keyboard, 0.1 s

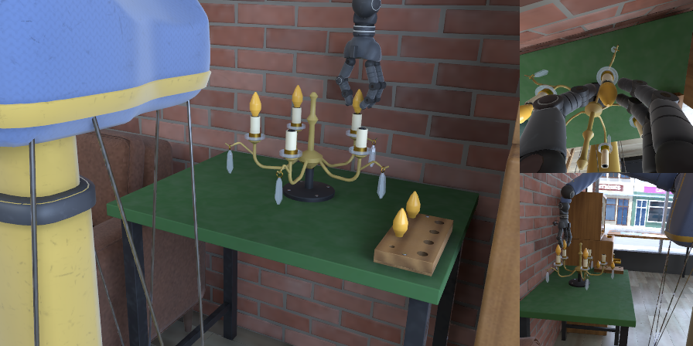R 287 263 1476, -1 100 -1, 71 0 -70, 35, tips 0 -29 177, 15 28 178, -15 28 178. Base. Camera 520, 1 32 95, 100 -2 0

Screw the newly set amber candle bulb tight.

> a1 q10 x1
